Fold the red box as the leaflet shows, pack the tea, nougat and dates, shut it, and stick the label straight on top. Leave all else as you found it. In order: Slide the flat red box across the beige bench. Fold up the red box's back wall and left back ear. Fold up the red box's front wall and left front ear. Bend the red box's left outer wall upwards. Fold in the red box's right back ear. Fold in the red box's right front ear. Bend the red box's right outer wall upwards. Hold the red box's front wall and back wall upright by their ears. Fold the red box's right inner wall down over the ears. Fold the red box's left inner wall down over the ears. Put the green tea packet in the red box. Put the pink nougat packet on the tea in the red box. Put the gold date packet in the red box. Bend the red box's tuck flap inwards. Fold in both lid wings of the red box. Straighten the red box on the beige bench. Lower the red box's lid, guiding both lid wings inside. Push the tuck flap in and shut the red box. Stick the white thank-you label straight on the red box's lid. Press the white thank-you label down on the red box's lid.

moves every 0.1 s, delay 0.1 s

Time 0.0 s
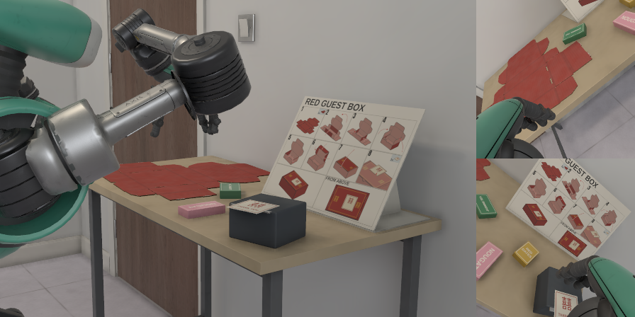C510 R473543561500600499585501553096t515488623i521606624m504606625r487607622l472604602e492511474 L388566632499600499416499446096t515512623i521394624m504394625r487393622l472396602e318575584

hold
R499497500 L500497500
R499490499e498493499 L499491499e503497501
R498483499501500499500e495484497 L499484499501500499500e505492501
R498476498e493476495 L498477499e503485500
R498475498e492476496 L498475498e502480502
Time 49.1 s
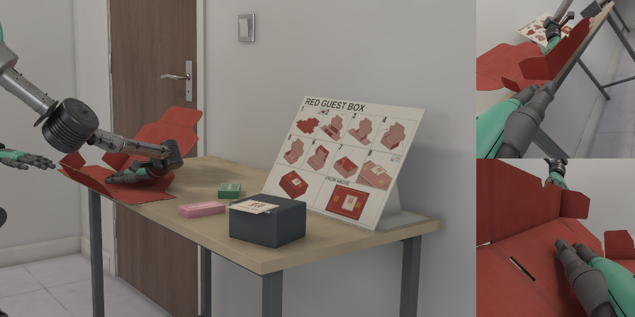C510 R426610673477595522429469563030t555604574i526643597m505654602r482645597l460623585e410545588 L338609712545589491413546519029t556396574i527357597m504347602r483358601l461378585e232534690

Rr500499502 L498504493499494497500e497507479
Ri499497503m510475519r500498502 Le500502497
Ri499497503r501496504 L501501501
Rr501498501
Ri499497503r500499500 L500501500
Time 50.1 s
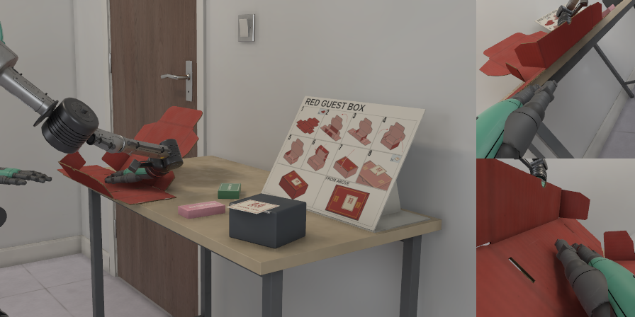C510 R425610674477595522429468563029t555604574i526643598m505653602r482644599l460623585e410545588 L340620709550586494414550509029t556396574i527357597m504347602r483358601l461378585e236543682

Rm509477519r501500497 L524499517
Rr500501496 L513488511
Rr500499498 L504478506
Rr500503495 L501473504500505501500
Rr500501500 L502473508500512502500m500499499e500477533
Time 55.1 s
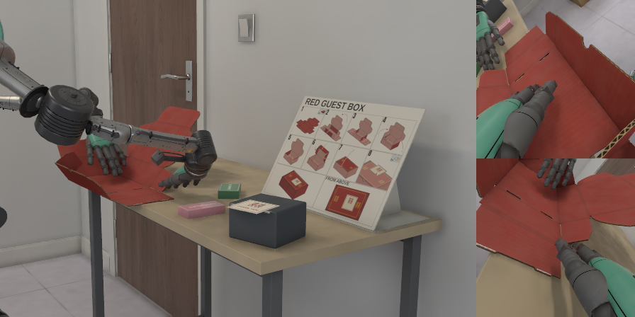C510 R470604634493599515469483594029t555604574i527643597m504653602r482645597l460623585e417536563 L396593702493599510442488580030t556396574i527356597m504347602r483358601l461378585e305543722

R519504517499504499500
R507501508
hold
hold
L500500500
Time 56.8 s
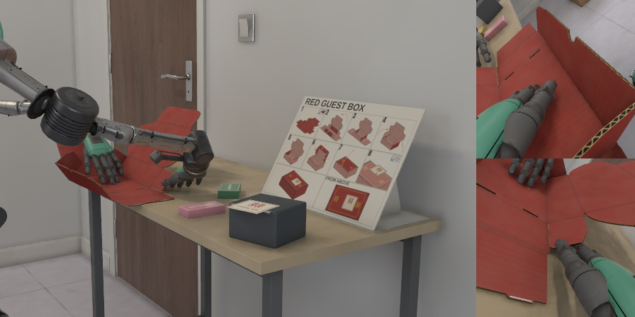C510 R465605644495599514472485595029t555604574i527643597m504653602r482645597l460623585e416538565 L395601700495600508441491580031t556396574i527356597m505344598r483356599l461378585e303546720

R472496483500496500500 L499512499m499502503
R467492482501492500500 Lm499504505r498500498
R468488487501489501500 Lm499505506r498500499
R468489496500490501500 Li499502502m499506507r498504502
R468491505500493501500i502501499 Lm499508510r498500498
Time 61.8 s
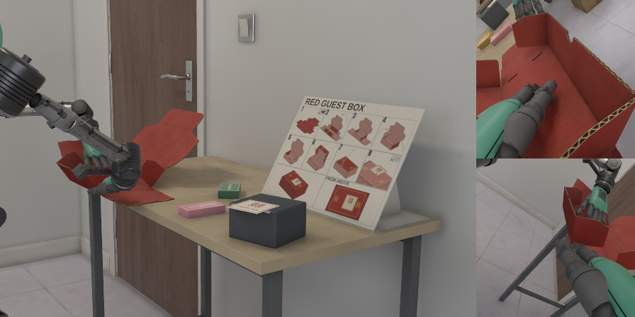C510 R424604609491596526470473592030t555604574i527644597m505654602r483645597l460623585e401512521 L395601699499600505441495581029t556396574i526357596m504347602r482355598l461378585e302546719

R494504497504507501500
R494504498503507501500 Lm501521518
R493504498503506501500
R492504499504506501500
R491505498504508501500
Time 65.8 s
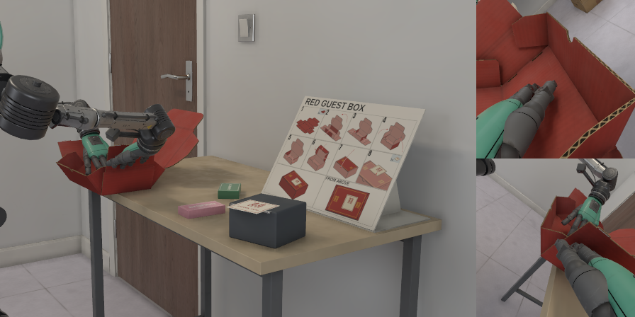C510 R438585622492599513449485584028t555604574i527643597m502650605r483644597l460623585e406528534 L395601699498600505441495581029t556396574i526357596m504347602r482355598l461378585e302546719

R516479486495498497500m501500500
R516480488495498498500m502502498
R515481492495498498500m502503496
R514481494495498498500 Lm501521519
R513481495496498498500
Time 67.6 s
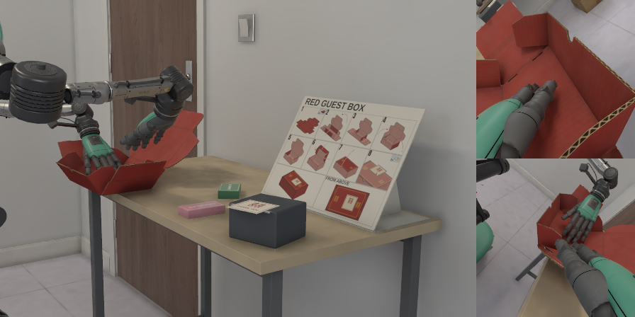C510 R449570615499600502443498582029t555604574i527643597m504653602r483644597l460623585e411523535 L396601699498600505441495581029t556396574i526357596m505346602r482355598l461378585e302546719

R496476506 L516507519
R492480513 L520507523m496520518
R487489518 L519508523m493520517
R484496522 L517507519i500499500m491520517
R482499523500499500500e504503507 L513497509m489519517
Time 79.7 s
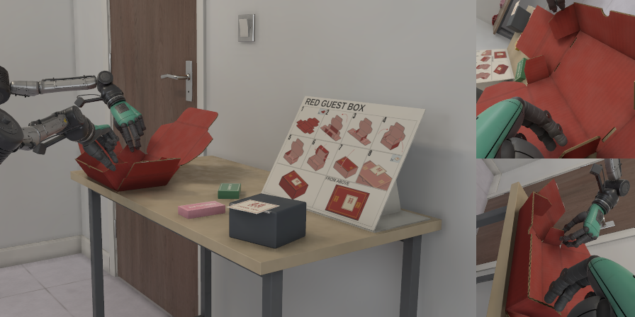C510 R418579654552579534479473594017t515530624i524563625m506561625r490540566l479539560e388544531 L418580729526595517451498587018t515470624i524439625m506436625r490460567l478461560e319532714

R505509502500501501500t500504500i500495500m500496500 L503508502t500496500i500505500m500504500
R503509501t500504500i500501500m501498501 L502505501t500496500i500505500m500504500
R502508501499500501500t500504500i500502500m501499502 L501503501t500496500i500505500m500504500
R501508500t500504500 L501503501t500496500i500505500m500504500
Rt500504500m500502504 Lt499496500i500504500m500504500
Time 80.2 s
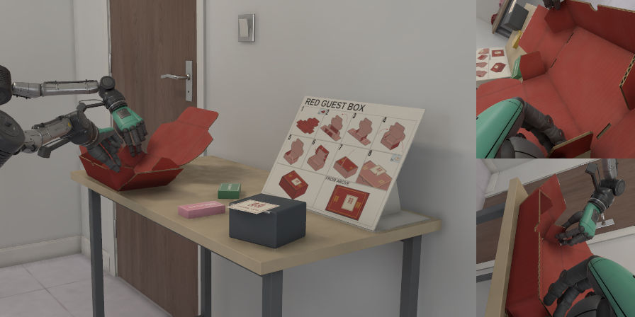C510 R420580655552578534480472594004t515536624i524561626m506548621r490540566l479539560e388545533 L419584729526595517451498587005t516464624i524446626m506442625r490460567l478461560e322532713

R501507501498499502500t500505500 L501501500501500499500m500504500
R504507505492494504500t500509497i499494498m500504503r500500499l500500499 L497501498504499493500t500500499i499501499m500505500
R508507509485487507500t502520492i498489496m500500501r500500497l500500497 L493502495506498488500t500501499m500505500
R509507511482484509500t503528487i498486495m500497499 L491502493507497485500t501488496i498506498m500503498r500500499l501500499
R509508511482483510500m500496499r500500497l501501497 L492502493508497485500t502476492i497511496m500506496r500500497l501500497e460518506
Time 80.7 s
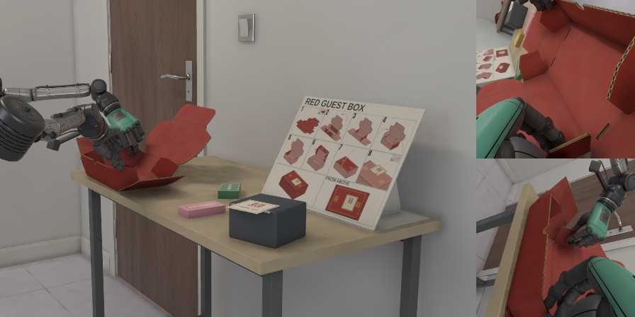C510 R423581658542586528467486593000t515540624i523555624m505546620r490540564l478539557e401537540 L418584728539588526448498586000t515464624i523449625m506448625r490460566l479461560e310539714

R508508510483481511500m500496499r500500497 L492502492508497485500t504469487i496515494m499509494
R507509508484481512500t503523489i498490496m500495499r500500497l501501498 L492503492507497485500t503472488i496516493m499510494r500500497l501500497
R508510507486485513500r500500497l500500498 L493504492507497484500t504474488i498518492m499511493r500500497
R509512506487490513500i497490496r500500497l500500498 L493505493508498484500r500500497l500500498
R509513505489494514500 L493506493509499485500r500500497l500500498
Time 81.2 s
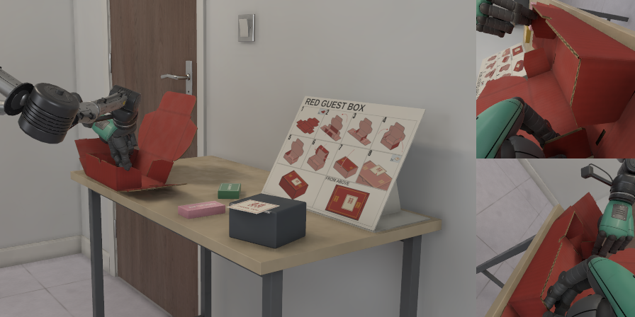C510 R426582662518597513444500583000t517541623i523555624m506543619r490540559l479540554e410535559 L414585724560569540444500583000t515460624i523448626m507448624r490460562l479460556e292547714

R510513504490497513500t501525488r500501498l500501498 L493507493509499486500
R508512504494498509500 L494507493509499486500i495516493m498510494r500499497l500499498
R505511502 L495507493509499486500
R504510500t500521490m500502502r500501499l500501499 L497506495508499488500m499509495r500499498l500499498
R504510500 L499505496507500490500t500472487r499499498l500499498
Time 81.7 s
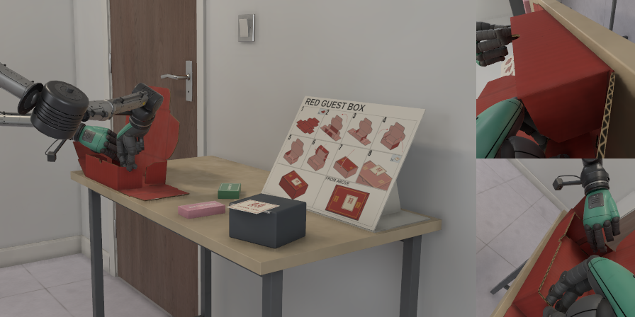C510 R429583663505600505441499581000t519546621i523558625m505539618r490541557l478542552e411534567 L411587722573544552442501581000t518462625i528450626m506449624r490459558l479459553e281552709

R504510500 L501504497506500492500
R503510500499499500500i498485495r499501499 L502505498505500493500
L502507498m499508496r500498499
L502509500e505486514
L501511499e505488512
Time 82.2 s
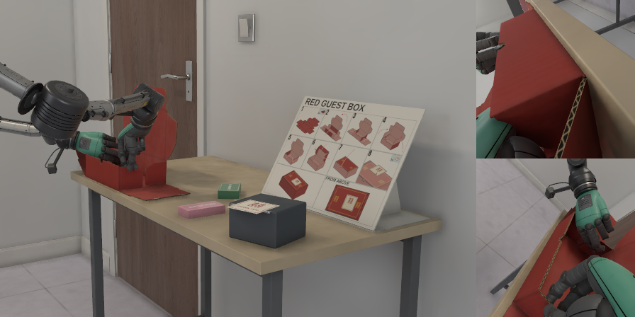C510 R429583663505600505441499580000t519548621i523560626m505540618r490542556l478542551e411534567 L411587721577533555442502581000t518462625i528450626m507449624r490457556l478459551e280549713

R502510501 L501510500
Lt501471487i492513494m498509494
hold
Rt499517492m500501501r500501499
Li498516493
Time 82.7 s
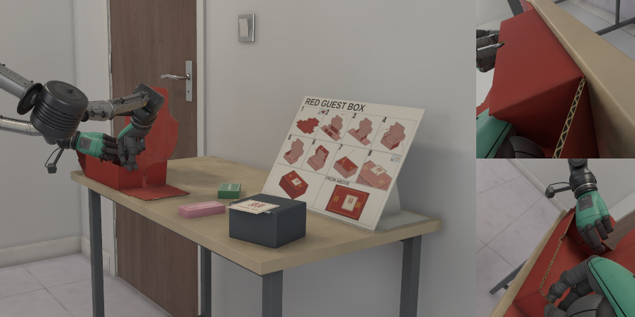C510 R429583663505600506441499581000t519548621i523561626m505540618r490542556l478542551e411534568 L411588722576535555441502581000t514460624i520448626m504447625r490457556l478459551e281549713

R502509501t500511495i499489496 L502508497503501498500
R503508501t500502499i500497499m500500499r500499500
R502503504499500500500t500499500i500499500m500501500 L502504503499500500500e500500500
Rt500498500i499500500m500502500 L503503504e500499501
R503502503t500497500i499500499m500503500 Le501491510
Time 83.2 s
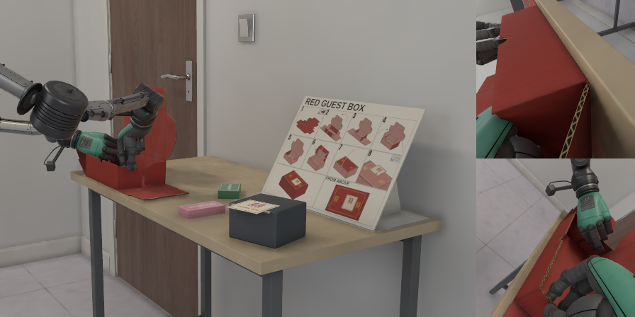C510 R429583664505600506441498581000t519547621i523565627m505539617r490542556l478542551e411535568 L410590725572543555438503578000t510459623i516448626m503447624r490457556l478459551e280553708

Rt500497500i500500499m500505502
Rt498490501i500504499m499516505r500499502l500499501
Rt496479503i500510499m500525507r500499503l501498505
Rt497476503i500514499m500540507r500499507l500499503
Rt498480502i501513500m501538506l501498504
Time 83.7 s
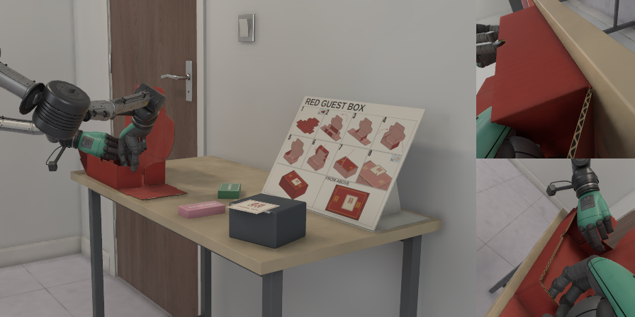C510 R430583664506600506441499581024t516528624i523575625m505559620r490541560l478541555e411534568 L412589724575539554440503580000t511459624i517447626m503447624r490457556l478459551e281551711

Rm502537503r500499504l501498503
Rt499494500m503527501r500500502l501499504 Lt506474488i503517493m502511494
Rr500500502l500500502
R501504499500500500500i497491500m503513501r500500502l500500502
R501503500i497488500m502509502
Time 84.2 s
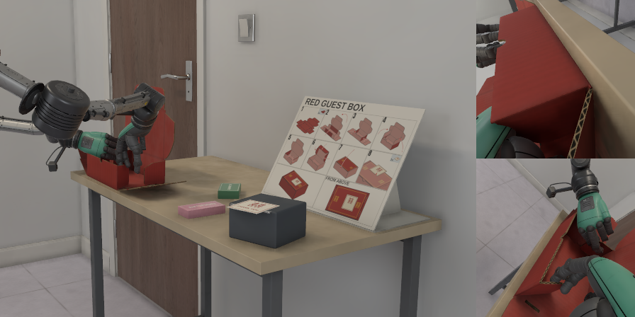C510 R429583664505600506441498580059t515516624i526592625m506588623r490540565l479539559e411534568 L412589724575539554440503580000t512460624i517448626m507447624r490457556l478459551e281551711

R501503500i496485500m502507502 L500503496
Ri496484500m502504502
Ri495482500m502503502
Ri495482499m502502502
Ri495481499m502502502 L500503496502501499500
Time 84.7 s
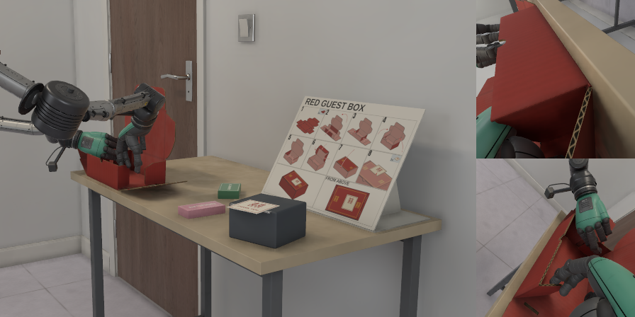C510 R429583664505600507441497581055t515516624i525588625m506584625r490540566l479539560e411534568 L411589724575539554440503580000t512460624i517448626m507447624r490457556l478459551e281551710

Ri496481498m503502502
Ri496481498m503503502
Ri496481498m503504502
Rm504504502
Ri496482498
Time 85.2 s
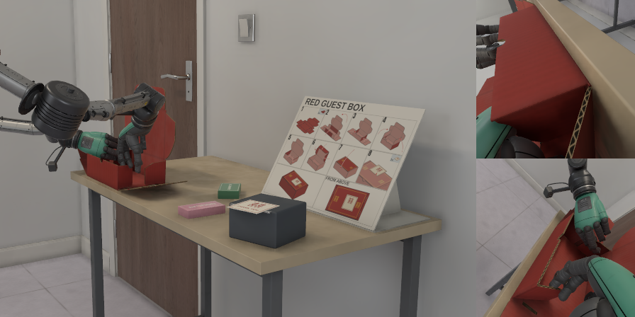C510 R429583665505600507441497581050t515516624i524583625m505577625r490540566l479539560e411534568 L411589724574539554440503580000t512460624i517448626m507447624r490457556l478459551e281551710

Ri496482498
Rm505507502
hold
Ri496482497
R500503497m506508502 Lt505473487m498512493
R500497497m506509502 L500505497502501497500e499498503
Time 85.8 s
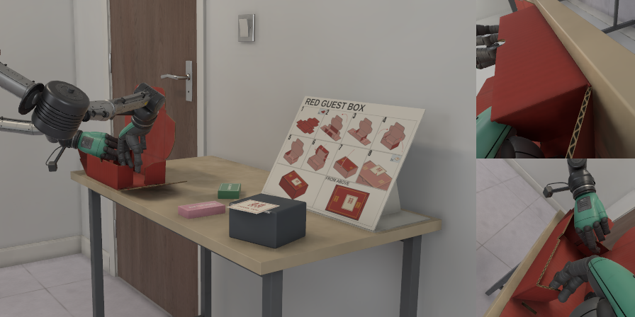C510 R429583665505600507442497581048t515516624i524582626m505576625r490540566l479539560e411534568 L411589724574539554440503580000t512459624i517448626m506447625r490457556l478459551e281551710

R501489497 L500506499503501495500e499501499
R501481499i496481497m506511502 L499507501504501495500t507474488m501511494e498510489
R504478496m505513502 L498508500504501495500e496519478
R512477486m505515502 L499512496e495528468
R500509505500500500500m504518503 L506509479492503502500e504502497
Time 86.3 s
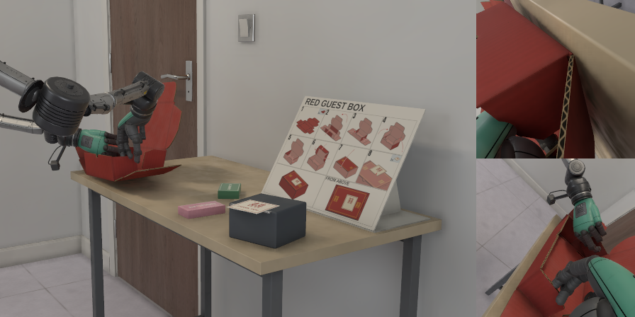C510 R431573662506600506441498581048t515516624i521588626m508570624r490540566l479539560e413531565 L411587730576529558441497580000t515460624i517448626m506448624r490457556l478459551e280549713

Ri499474496m503521503
R495513507499499501500i500493498m498501499
Ri502507501m496492498
Ri503513503m496491499
Ri503511503m498494500 L500502493
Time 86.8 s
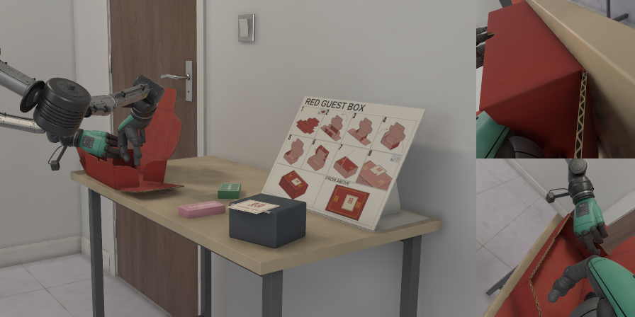C510 R429578664506600506441498581044t515516624i521569623m508582625r490540566l479539560e412533567 L412587728576533556442497581000t514460624i517448626m506448624r490457556l478459551e281547714

L500501493
Ri501502500
Ri500501500 Le498506495
L500500494e497513487
L500500495e497520478
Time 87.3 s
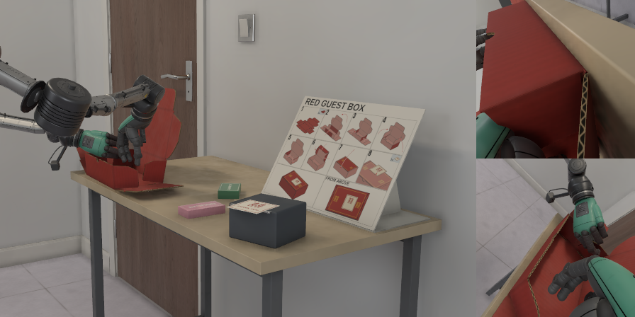C510 R429578665505600506441498581047t515516624i524577625m507578626r490540566l479539560e412533568 L412587727576533556442497581000t515460624i517448626m506448624r490457556l478459551e281548714

Le499522474
L500501498e501522471
L500501499e503522469
L500501500e505521468
Le507519467
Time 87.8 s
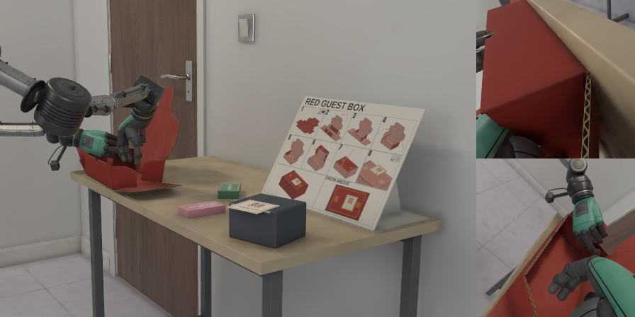C510 R429578665505600506441498581047t515516624i524578625m507578626r490540566l479539560e412533568 L412587726577532555443497582000t515460624i517448626m506448624r490457556l478459551e282560698

L500502500e508515471
Le505508483
hold
hold
R507487489
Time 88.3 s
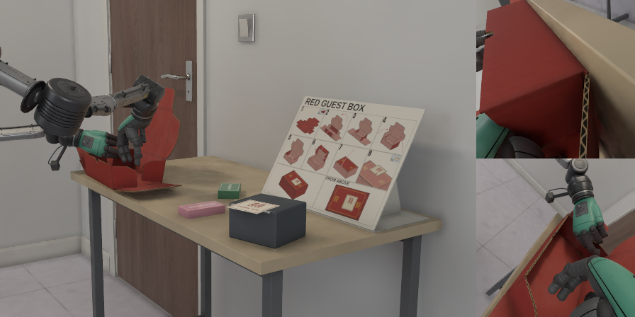C510 R429578665506600506441498581047t515516624i524578625m507578626r490540566l479539560e412533568 L412587726577532555442497582000t515460624i517448626m506448624r490457556l478459551e284564690

R514477477501501501500
R520482466501502503500 L500501499
R522496460502502505500
R524506457502503506500 L500501499
R524511458503504507500
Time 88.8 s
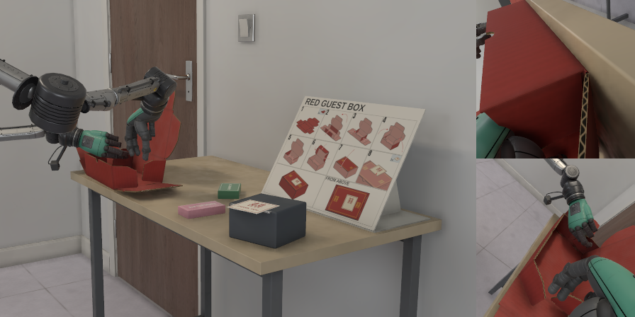C510 R440572647500600509444492583047t515516624i524578625m507578626r490540566l479539560e412530555 L412587726577532555442497582000t515460624i517448626m506448624r490457556l478459551e284564690

R521511462502503507500
R517509469502502505500
R509505483501501503500
R503502494
Lt502473487m499510494
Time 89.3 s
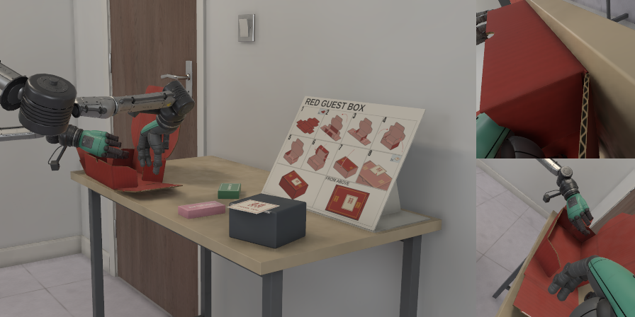C510 R447576634492599513448485584047t515516624i524578625m507578626r490540566l479539560e410530549 L412587726577532555442497582000t515460624i517448626m506448624r490457556l478459551e284564690

hold
hold
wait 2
R499501500
hold
hold
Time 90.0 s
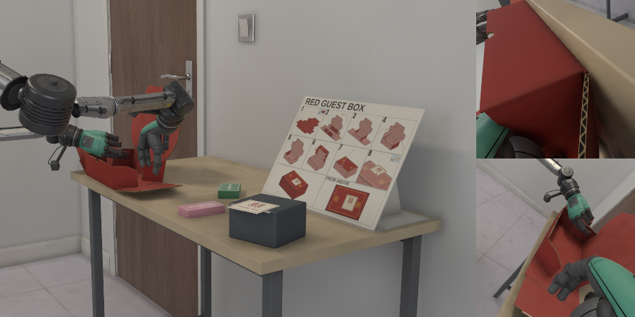C510 R446576635493599512448486584047t515516624i524578625m507578626r490540566l479539560e410530549 L412587726577532555442497582000t515460624i517448626m507448624r490457556l478459551e284564690

hold
Rt504502501i500504500m500501500
Rt528515499i501519499m500512502r500499504l500500501
Rt549538487i502541491m499536500r498509534l500500514
Rt547557469i503555475m498557489r494550554l493523540
Rt519565457i502539477m498557476r492594531l483565536
R500499500t492553462i501521483m499537478r493593494l481576511
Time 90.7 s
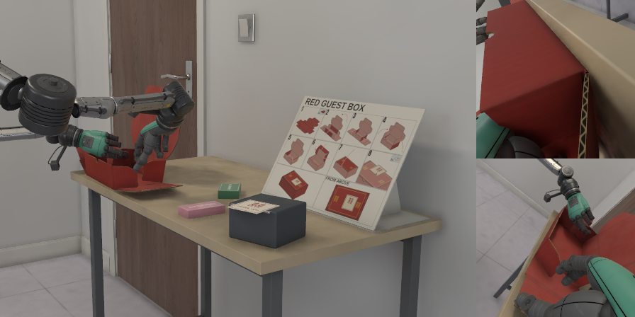C510 R446576634493599512448486584052t565551612i526620616m506615626r488551604l479541580e410530549 L412587726577532555442497582000t515460624i517448626m507448624r490457556l478459551e284564690

Rt485530477i500509491m499516487r499554477l486554488
Rt490511492i500505496m500505494r501516488l497522487
Rt494503500i500503498m500503496r501505495l501508493
R500509501m500503496l501506494e500499501
R501525502i500501498l500504496
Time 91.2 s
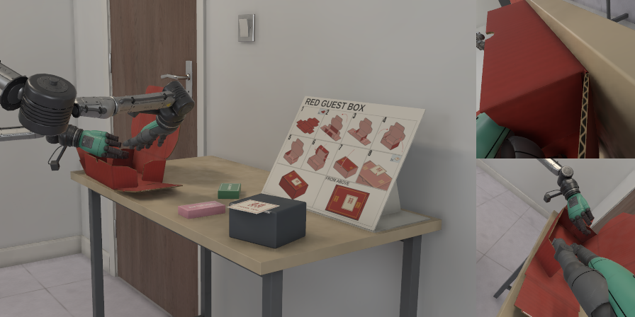C510 R446576634493599512448486584030t558603574i527644597m505651605r483643599l460619589e410530549 L412587726577532555442497582000t515460624i517448626m507448624r490457556l478459551e284564690

R501537502t499501499
R500542502t501500499
R498537505i500501498
R495528509t499500500
R492518514 L499502499
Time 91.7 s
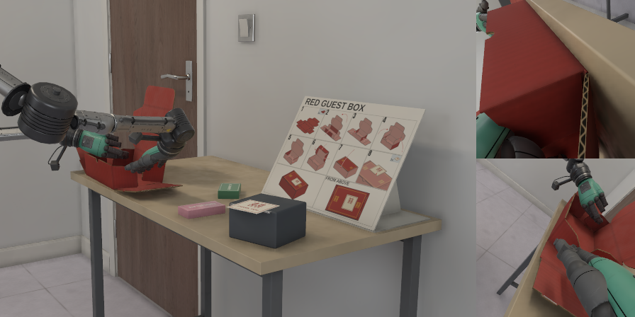C510 R446594636492599512448486584028t557604574i527642599m505651605r483645597l460623585e408535554 L412587726577533555442497582000t515460624i517448626m507448624r490457556l478459551e284564690

R489508519 L499503499499501499500
R487503524500497500500m500502497 L498505498498502499500
R488501527500494500500m500500499 L498506498497502498500
R488501529500490500500 L497507498497502498500
R488501529500486499500m500500499 L497509498498502498500
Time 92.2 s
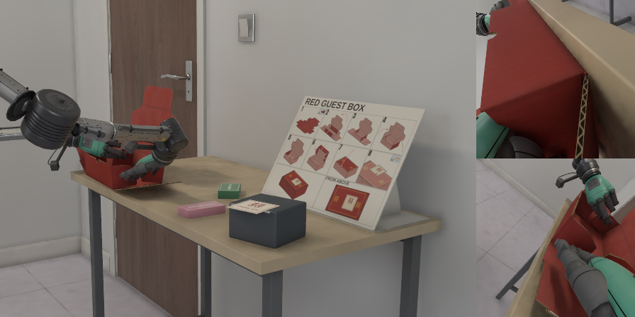C510 R441599646492599512445485582026t555604574i526641600m505650607r483645597l460623585e408538562 L412588726578534553443500582000t514460624i517448626m507448624r490457556l478459551e284563691

R488501526500485499500m500505493
R490500521500487500500i500502497m500506492 Lt505473487
R493500515499490500500m500506493 L498509498
R496500508i501503496l500500499 L498509498501502498500
R503499495500502500500i502504495m500500499l500500499
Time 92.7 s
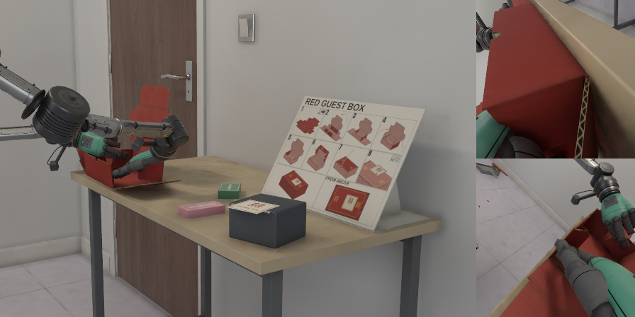C510 R435599658490599510427486567026t555604574i526640601m504651606r483645597l460623585e409538578 L411588726578535552444502583000t514460624i517448626m507448624r490457556l478459551e284563691

R513497480500510500500i502504494l500500499e503499472
R522494469500513500500i502504494e504496463 L499508498501501498500
R525492463500513500500i501504494m500505494l500500501
R527489463500511500500i500503496
R527488463500509500500i500502497m500505494
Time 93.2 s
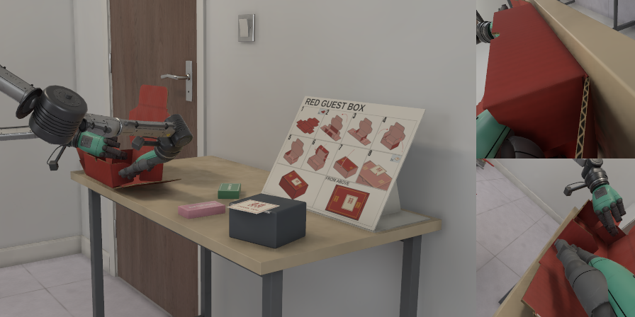C510 R444596645492599511440486578027t555604574i527643598m504649607r483645597l460623585e410536563 L411588726578536551444502583000t514460624i517448626m506448624r490457556l478459551e284563692

R526488463500506500500i500501498
R526491462499505500500i500501498
R527494462i500502497
R526496462498502500500
R524498466498501499500i500503497
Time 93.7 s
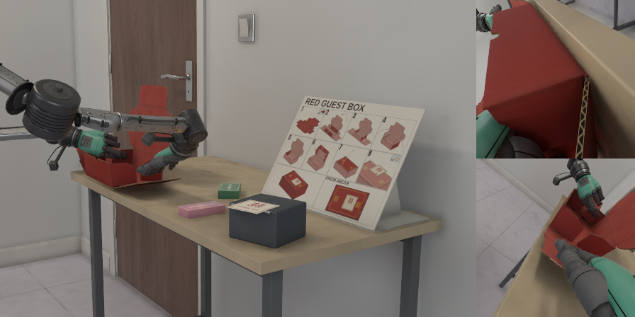C510 R458591625493599512447487584027t555604574i527641600m504651606r483645597l460623585e411532555 L411588726578536551444502583000t514460624i517448626m506448624r490457556l478459551e284563692

R521500470498500499500
R514500479i500503497
R506500491i500502497
R502500499
R501500502499500500500
